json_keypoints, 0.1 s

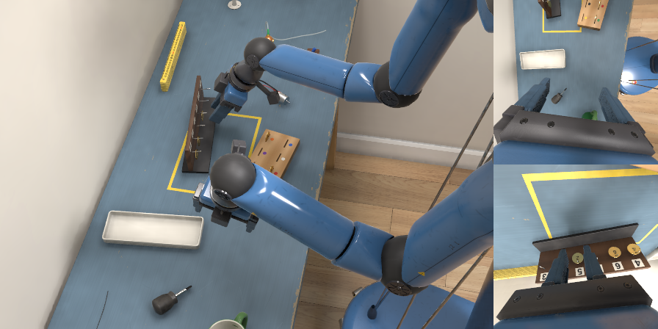R 538 -426 66, 51 -4 -86, 9 100 0, 31. L 505 -17 227, 13 -31 -94, -91 34 -23, 94. Base. Camera 412 775 1401, 3 -61 -79, -100 2 -6
{"right": {"points": [476.6, -420.1, 169.1, 535.5, -450.8, 66.0, 540.2, -400.2, 66.1]}, "left": {"points": [489.5, 19.8, 340.5, 452.8, 2.0, 214.1, 556.8, -36.4, 240.7]}, "base": [0.0, 0.0, 0.000]}

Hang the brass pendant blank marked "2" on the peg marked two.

{"right": {"points": [487.5, -420.9, 162.5, 546.4, -451.6, 59.4, 551.1, -401.0, 59.5]}, "left": {"points": [489.6, 19.8, 340.5, 452.8, 2.0, 214.0, 556.8, -36.4, 240.6]}, "base": [0.1, 0.0, 0.000]}
